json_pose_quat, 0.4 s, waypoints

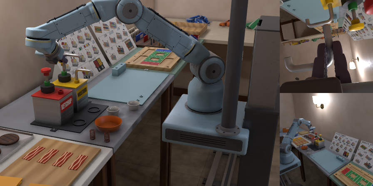R 585 218 255, 0 -77 -64, 100 -1 1, 10. Base. Camera -178 1432 688, 32 -87 -38, -94 -34 -1
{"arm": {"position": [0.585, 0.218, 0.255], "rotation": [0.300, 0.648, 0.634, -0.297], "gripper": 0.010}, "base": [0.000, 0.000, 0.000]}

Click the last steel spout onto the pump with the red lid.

{"arm": {"position": [0.593, 0.245, 0.210], "rotation": [0.307, 0.643, 0.631, -0.307], "gripper": 0.000}}
